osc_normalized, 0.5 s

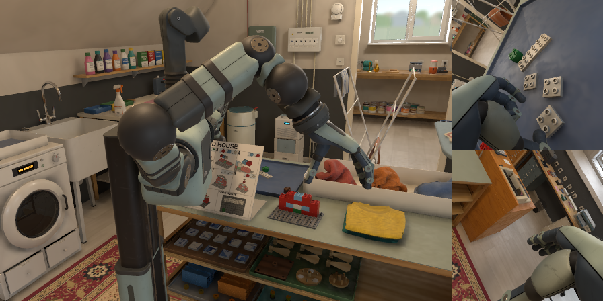R 435 -355 442, 0 0 -100, 100 0 0, 81, tips 13 -10 103, 18 89 104, 3 90 105, -11 90 102. L 151 667 40, -1 -1 -100, -70 -71 1, 29, tips 13 -11 91, 13 -68 91, 5 -37 62, -8 -34 56. Base. Camera 311 -975 701, -12 94 -31, 99 12 -2

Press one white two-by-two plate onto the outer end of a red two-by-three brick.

[0.000, 0.000, 0.000, 0.000, 0.000, 0.000, -1.00, 0.000, 0.000, 0.000, 0.000, 0.000, 0.000, 0.000, 0.000, 0.000, 0.000, 0.000, 0.000, -0.001, -0.005, -0.155, 0.009, -0.009, -0.014, 0.28, 0.000, 0.000, 0.000, 0.000, 0.000, 0.000, 0.000, 0.000, 0.000, 0.000, 0.000, 0.000, 0.000, 0.000, 0.000]
